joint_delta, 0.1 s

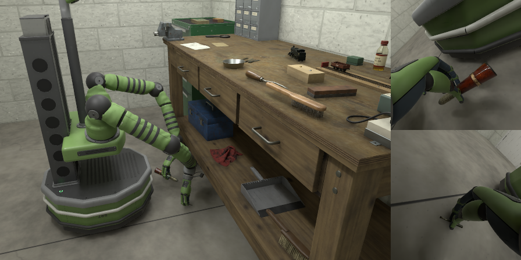R joints 27 113 34 60 81 -79 10, 505 -168 15, 6 5 -100, -69 -72 -8, 2, tips 14 32 146, 23 49 143, 7 50 144. L joints 19 95 16 81 -31 34 -117, 440 65 85, 0 1 -100, 70 71 1, 23, tips 15 -23 147, 23 -61 144, 5 -62 144. Torso joints 99. Camera 90 -1688 1230, 27 87 -41, 95 -30 -1

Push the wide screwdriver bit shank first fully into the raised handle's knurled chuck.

R500501500498499501500507t501493500i500503500m500504500 L500499500501500500500485t502477499i498517493m500511495
